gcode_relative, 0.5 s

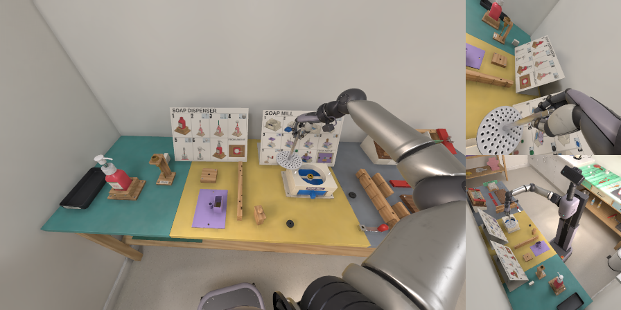R 549 -369 295, 0 1 -100, 86 51 1, 2, tips 13 32 105, 21 50 106, 6 43 105, -9 36 47. Base. Head -12 46. Camera 130 -19 682, 68 -14 -72, -20 -98 0

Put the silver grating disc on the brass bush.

G91 G1 X-49.7 Y-83.6 Z-24.4 A0.0 B0.0 C0.0 S0.0
M100 (middle) 0.0 1.8 0.6
